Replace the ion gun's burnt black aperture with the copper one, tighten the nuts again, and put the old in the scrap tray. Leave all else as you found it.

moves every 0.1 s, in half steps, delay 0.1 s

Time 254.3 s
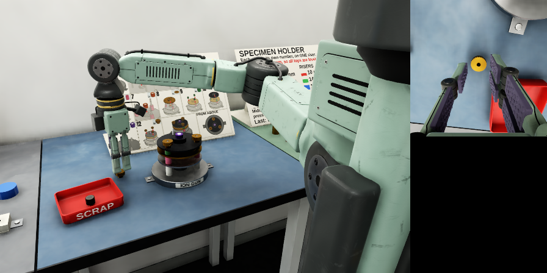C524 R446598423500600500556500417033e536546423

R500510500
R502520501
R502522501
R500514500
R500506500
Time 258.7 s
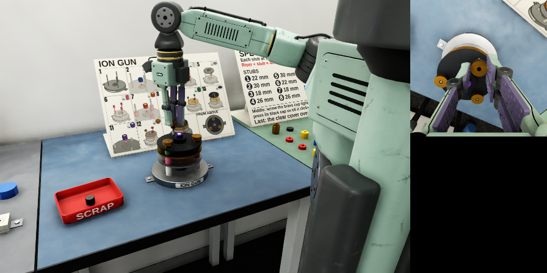C524 R481573438500600500554500584022e566534420

R501512498
R500512500
R500512500
R500512500
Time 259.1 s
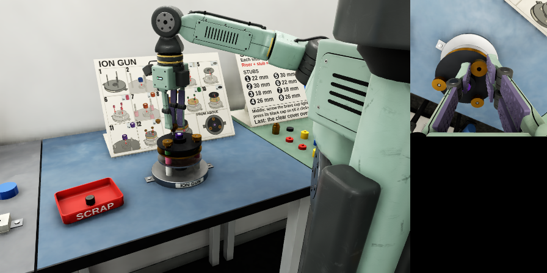C524 R481576438500600500554500584022e567535421

R500510500
hold
R500500500
hold
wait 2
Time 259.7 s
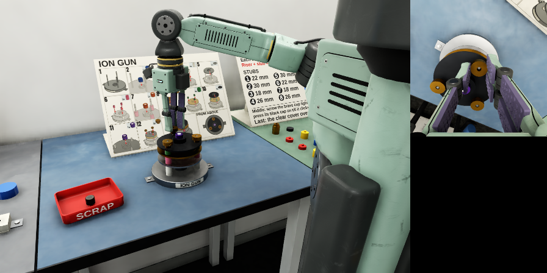C524 R481577438500600500554500584022e567536421

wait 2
R499500502499546502500
R499500502499592502500e504484495
R499500502500614500500
R499500502500616500500e503472493
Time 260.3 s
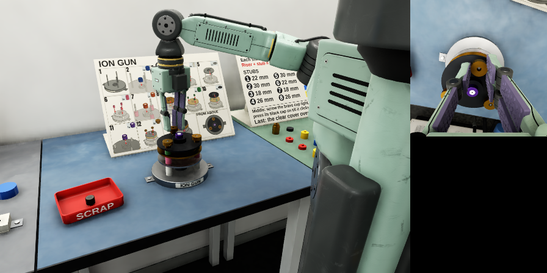C524 R480577438500600500589500546022e567534420

R499500502500616500500
R499500502500614500500e502470490
R499500502500614500500
R499500502501612498500e500470489
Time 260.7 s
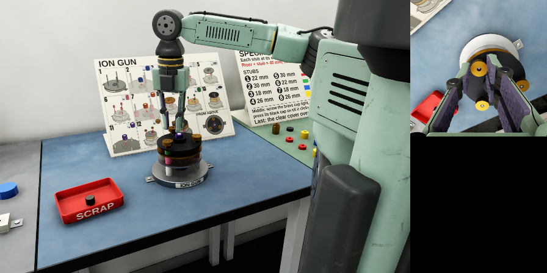C524 R480577438499600500593500464022e568528418

R500500500501614498500
R502500501500616500500
R502500501500612500500e501496498
R502500501500612500500
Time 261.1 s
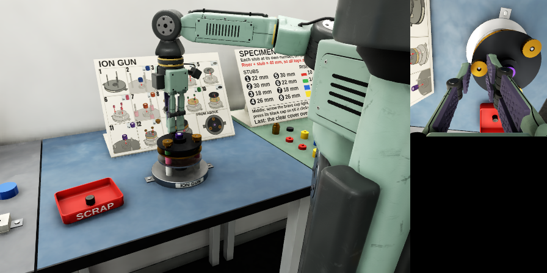C524 R480577438500600500536500407022e568524417

R500500500500612500500e499504502
R500500500500614500500
R500500500498614499500e499502502
R501500498500614500500e501506503
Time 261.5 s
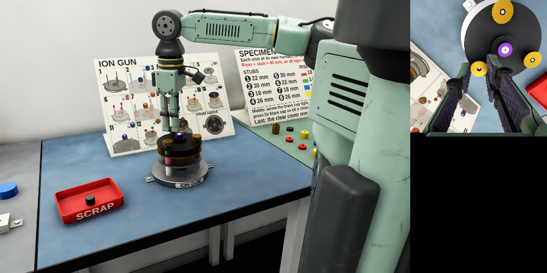C524 R481577438500600500455500411022e568524417

R501500498500612500500
R501500498499614502500e502504501
R501500498497612501500
R501500498497616501500
